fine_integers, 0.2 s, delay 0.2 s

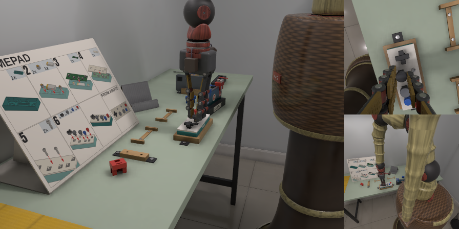R 466 86 71, 0 0 -100, 82 -57 0, 19. Base. Camera 587 939 382, -6 -94 -35, -100 6 0
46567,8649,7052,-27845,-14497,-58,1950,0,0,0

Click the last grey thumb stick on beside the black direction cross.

46478,8624,6561,-27843,-14490,-37,3,14,6,0
